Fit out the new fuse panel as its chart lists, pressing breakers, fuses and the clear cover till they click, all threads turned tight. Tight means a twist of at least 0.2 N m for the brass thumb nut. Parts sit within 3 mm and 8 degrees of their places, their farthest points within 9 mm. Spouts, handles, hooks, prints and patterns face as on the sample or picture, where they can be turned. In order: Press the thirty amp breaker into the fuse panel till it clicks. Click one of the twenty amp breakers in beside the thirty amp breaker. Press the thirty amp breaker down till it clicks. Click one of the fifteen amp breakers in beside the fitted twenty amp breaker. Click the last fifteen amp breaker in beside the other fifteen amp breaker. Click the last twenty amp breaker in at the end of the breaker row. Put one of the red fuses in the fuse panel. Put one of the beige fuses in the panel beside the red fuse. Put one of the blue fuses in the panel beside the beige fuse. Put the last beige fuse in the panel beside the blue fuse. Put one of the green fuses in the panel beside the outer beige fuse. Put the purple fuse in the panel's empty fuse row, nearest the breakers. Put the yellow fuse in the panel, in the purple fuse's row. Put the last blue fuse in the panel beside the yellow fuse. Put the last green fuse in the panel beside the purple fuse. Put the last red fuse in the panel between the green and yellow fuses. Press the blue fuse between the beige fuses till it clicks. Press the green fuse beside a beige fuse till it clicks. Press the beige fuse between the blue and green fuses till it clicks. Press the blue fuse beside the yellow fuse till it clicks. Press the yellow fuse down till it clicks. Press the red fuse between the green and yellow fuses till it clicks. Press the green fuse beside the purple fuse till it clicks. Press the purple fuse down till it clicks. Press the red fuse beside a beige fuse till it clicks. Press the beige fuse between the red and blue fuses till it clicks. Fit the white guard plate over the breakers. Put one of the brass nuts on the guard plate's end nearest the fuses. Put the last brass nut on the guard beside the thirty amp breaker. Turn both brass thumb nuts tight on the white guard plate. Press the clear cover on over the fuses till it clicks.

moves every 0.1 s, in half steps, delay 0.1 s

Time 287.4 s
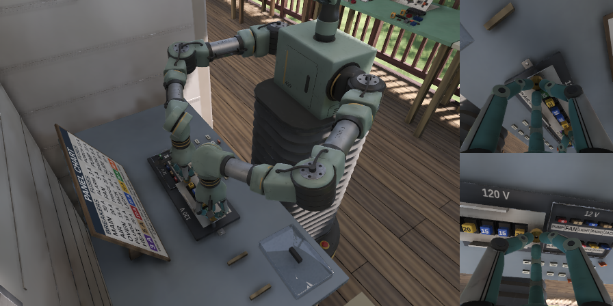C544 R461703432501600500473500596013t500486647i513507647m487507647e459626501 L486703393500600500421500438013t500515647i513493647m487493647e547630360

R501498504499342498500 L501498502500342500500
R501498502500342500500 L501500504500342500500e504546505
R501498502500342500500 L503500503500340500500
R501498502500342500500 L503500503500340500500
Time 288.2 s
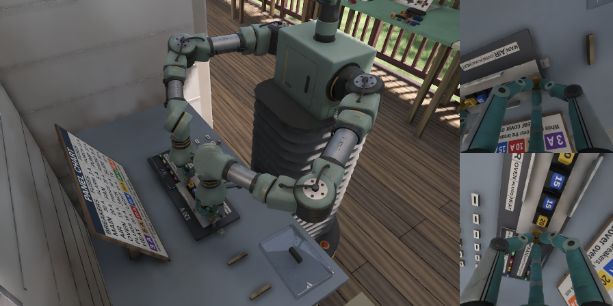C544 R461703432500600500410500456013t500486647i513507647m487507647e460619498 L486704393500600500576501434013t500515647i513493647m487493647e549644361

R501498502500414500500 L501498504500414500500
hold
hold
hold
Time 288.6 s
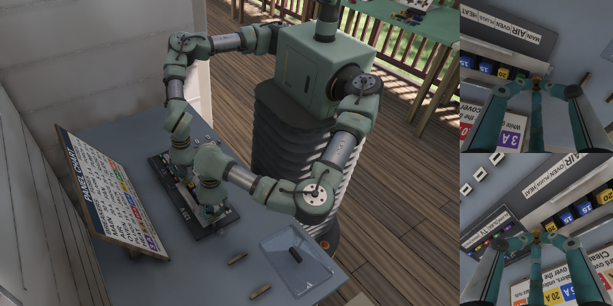C544 R461704432500600500448500414013t500486647i513507647m487507647e461617498 L486704393500600500599501486013t500515647i513493647m487493647e549648362

hold
R501504504 L501504502
R503510503500508500500 L503510501500508500500
R503510503500546500500 L503510501499546498500
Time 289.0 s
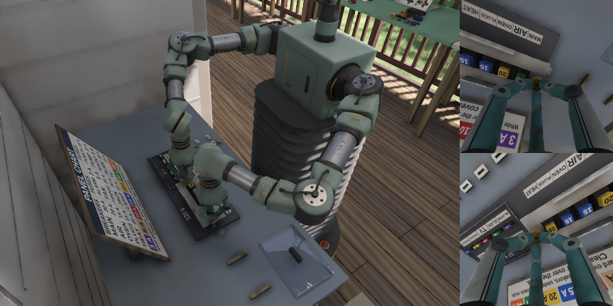C544 R461704432500600500450500413013t500486647i513507647m487507647e461617498 L486704393499600500599501488013t500515647i513493647m487493647e549648362

R501506504500592500500e497528503 L501506502500592500500
R501506504500626500500 L501504502499628498500m501499500
R500506504500644500500 L501504502500644500500
R500506504500650500500m501499500 L503504501500650500500
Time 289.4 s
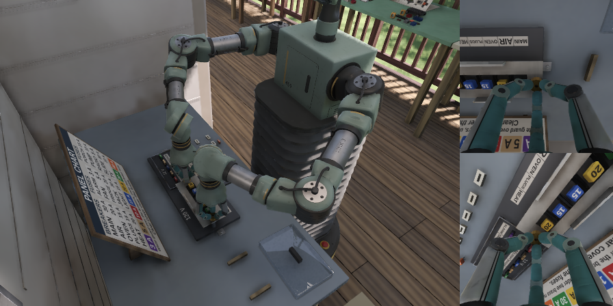C544 R461704432500600500416500446013t500486647i512506646m487508647e460620498 L486705393500600500583500444013t500515647i513492647m487494647e549646361

R500504506500654500500i501502502 L503504501500654500500
R502504506502654499500i501503502m502499500 L503504501498654501500m502498500
R502504506502654499500 L503504501497654499500
R501506504502654499500m502498499 L503504501497654499500
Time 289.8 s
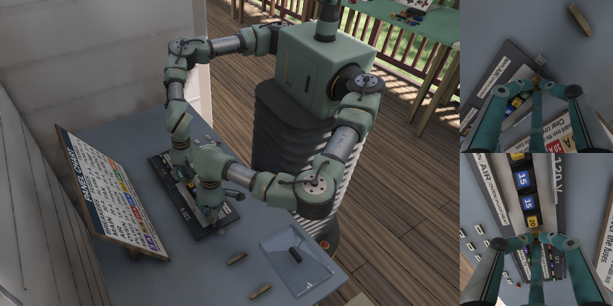C544 R461704432500600500403500525013t500486647i513506646m487508647e460622499 L486705393499600500514500401013t500514647i513492647m487494647e548640360

R501506504500654500500i500504502 L503504501499654498500m502497499
R501506504500654500500 L503504501500654500500t500500499i500503499
R502506506500652500500 L502504499500654500500i501504500
R504508505502652499500i501505502m502498498 L500504500500656500500i502505500m501499500
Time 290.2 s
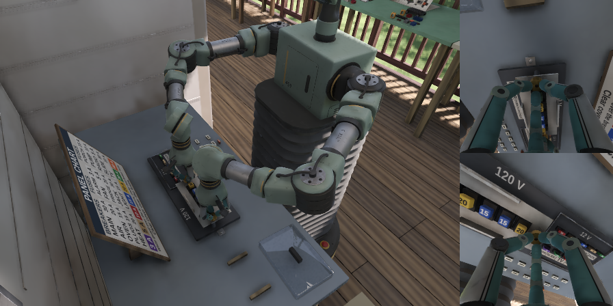C544 R461704432500600499454500589013t500486647i512506646m487508647e459625500 L486705393500600500435500424013t500514646i511490646m488491646e547634360

R504508505501654497500 L500504500500656500500i501505500m500501500
R503510503501654497500 L500506500500656500500t500495498i495507497m506505497
R501512504499654498500i500506502m503497498e502548506 L500508500500654500500t500490496i489510493m512508493
R504512505502654499500 L498508501500654500500t500487494i485513490m516510490
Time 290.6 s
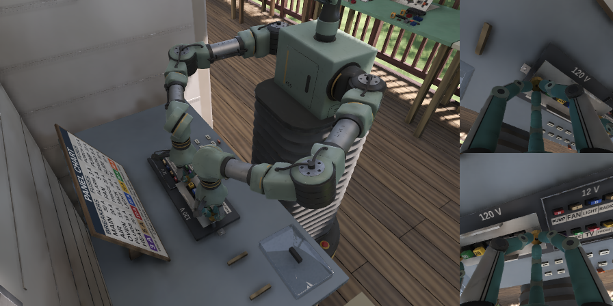C544 R461704432500600500535500594013t500486647i513504646m487508647e459629501 L486705393500600500400500498013t500514646i510490646m488493646e546629360

R504514505500648500500i500509502 L498510501500650500500
R504514505499622498500m503496498 L499510503500624500500t500488494i487514490
R503514503499592498500i500511503 L501510502500594500500t500490495i490515492m516506492
R503512503499570498500i501511503m503495498 L501510502500570500500t500491495i491515492m516505492
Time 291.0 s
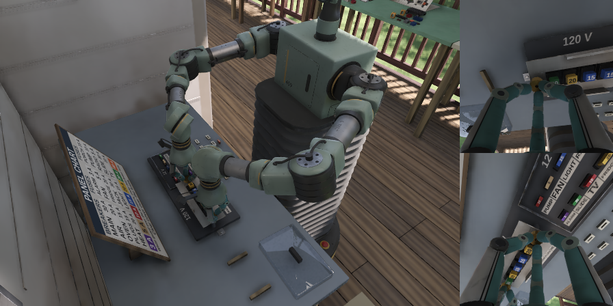C544 R460705432500600500590501544013t500486647i513502645m487509647e459634502 L486705393500600500426500567013t500513646i507486646m486496646e545624361

R503512503501558497500i501512504m503494498 L501510502500560500500t500491496i492515493m515504493
R503512501502554499500i501514504 L501510502500556500500
R503512501502550499500m503493498 L501510502498552501500
R503512503500536500500i502515504 L501510502498538501500
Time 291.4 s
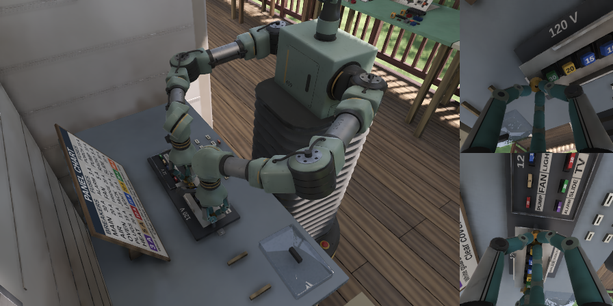C544 R461705433500600500599500513012t500486647i512503645m487510647e460637502 L486705393500600500451500587014t500513645i504484645m484499646e544623361

R503512503500522500500i502516504m503492498
Ri502517504 L501508502500512500500t500492497i497516495m516500494
Ri502518505m503491498 Lt500493497m515500494
Ri502519505m503490498 Lt500494497i498516495
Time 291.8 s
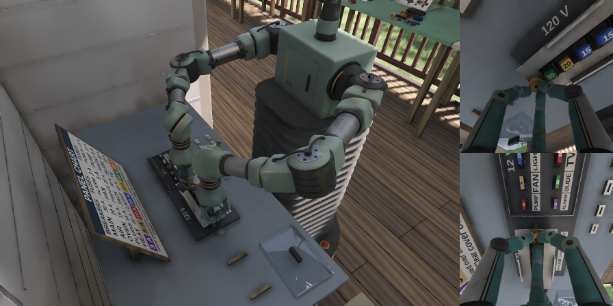C544 R461705433500600500600500501012t500486647i512503645m487510647e460638502 L486705393500600500462500593014t500512645i503483645m484500645e544622361

Ri502520504m503490497 Li499516496m514499495
R503506503t500491500i511525503m495494497 L501502502t500496498i498511497m510502496
R503494503t500490500i513527503m493495497 L501488502t500502500i504507499m503498499
R505486502499522498500t500492500i515528503m493497498 L501480502498518501500t500509501i511502501m496494500
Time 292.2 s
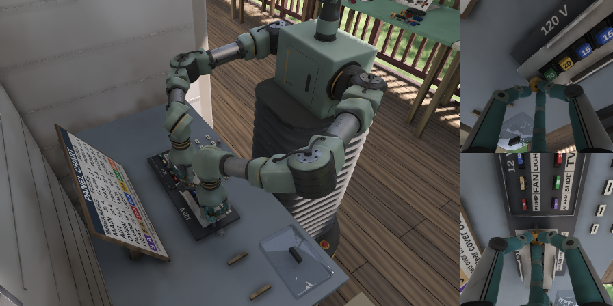C544 R460705432500600500600500501024t500479647i515516647m484505645e460637502 L486705393500600501463499593014t500513645i503484644m484500645e544622361

R505486502500558500500i511510501m495503500 L501482502498546501500t500511501i515500502m493492501
R503488503500594500500i500492499m498506502 L501484504498574501500t500509501i516502502m495488501
R504496505500614500500i496484498m499506502 L504494505500590500500t500504501i510502502m498492502
R501502504500602500500 L501502504500580500500i504503501m500496501
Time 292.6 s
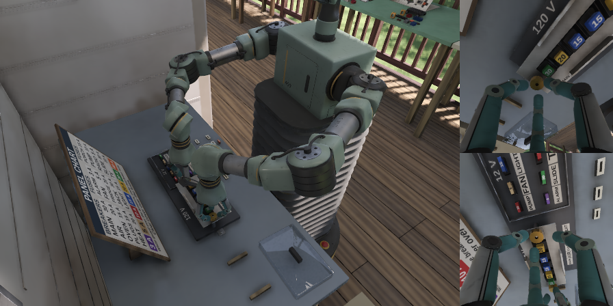C544 R461703432501600500595499469037t500476647i524523648m480509646e460638503 L486703393500600500488500599030t500523646i518486646m479490646e544619361

R501510502500568500500i497492499 L501510502500552500500
R501518502m500501500 L503518501
R501520502 L503520501
R501516504 L503516501
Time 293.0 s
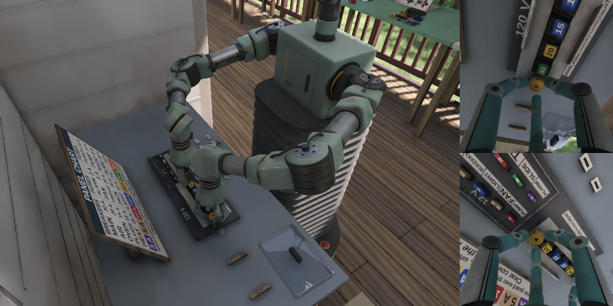C544 R461705432501600500577499436032t500476647i520512647m480511647e460642503 L486705393500600500516500599031t500524647i520488647m479488647e543619362

R503510503 L501510502
hold
hold
R501498502
